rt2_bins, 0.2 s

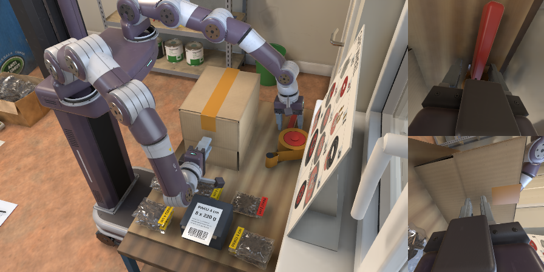R 437 -131 143, -3 99 -12, 0 12 99, 22. L 657 141 46, 16 -1 -99, 99 0 16, 62. Base. Camera 743 -815 896, -30 66 -69, 93 36 -6

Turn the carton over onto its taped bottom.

0 128 128 128 128 128 128 195 128 143 149 129 128 128 86 128 128 128
